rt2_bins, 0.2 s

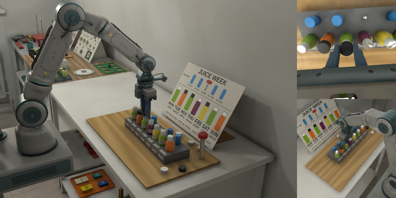R 518 -68 973, 1 0 -100, 1 -100 0, 28. Base. Camera -107 -1207 1576, 45 80 -38, 87 -49 1

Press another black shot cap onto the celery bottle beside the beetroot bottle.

0 128 128 123 128 128 128 255 128 128 128
